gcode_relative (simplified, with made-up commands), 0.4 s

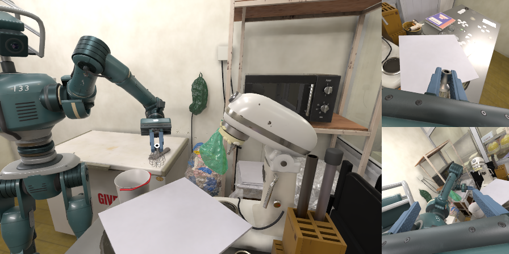R 307 -86 621, -17 98 -7, 91 13 -39, 110. L 337 491 261, 83 -12 -54, -12 -99 3, 18. Camera 953 412 523, -91 30 -29, 31 95 -1

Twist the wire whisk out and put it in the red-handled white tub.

T2 G91 G1 X-34.5 Y-79.9 Z-21.2 A2.3 B3.7 C-14.3 S0.0
